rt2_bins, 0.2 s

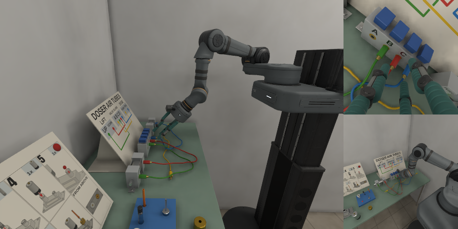R 625 -22 84, 67 -6 -74, 73 -13 67, 41. Base. Camera 540 780 477, 2 -94 -34, -100 -2 1

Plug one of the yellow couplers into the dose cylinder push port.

0 123 110 133 127 128 100 168 128 128 128
